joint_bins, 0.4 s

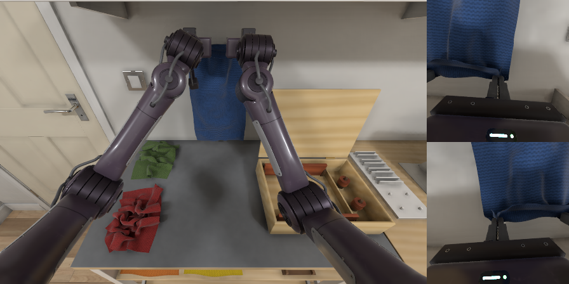R joints 57 -3 -23 84 25 -61 -3, 766 -91 1310, 98 0 -18, 0 100 0, 2. L joints 64 8 -37 83 7 -65 30, 767 60 1311, 98 -1 -18, 1 100 0, 2. Torso joints 746. Base. Head 0 42. Camera 141 0 1463, 74 0 -67, 0 -100 0

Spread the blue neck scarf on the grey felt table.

127 127 129 125 126 130 128 2 126 129 127 126 129 132 128 0 128 128 128 128 128 128
